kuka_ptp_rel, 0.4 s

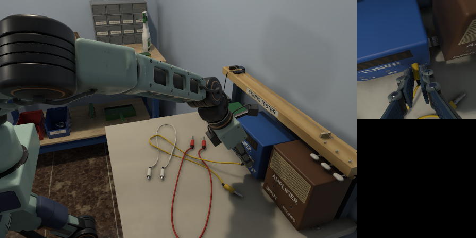R joints 55 59 63 100 -85 36 -135, 674 -109 884, 53 2 -85, 2 -100 -1, 13. Torso joints 321. Camera 302 -615 1390, 26 81 -53, 95 -31 1

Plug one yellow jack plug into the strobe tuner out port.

PTP_REL {A1 1.03, A2 -0.13, A3 0.63, A4 1.55, A5 -1.35, A6 0.07, A7 1.29}
GRIP(0.0)
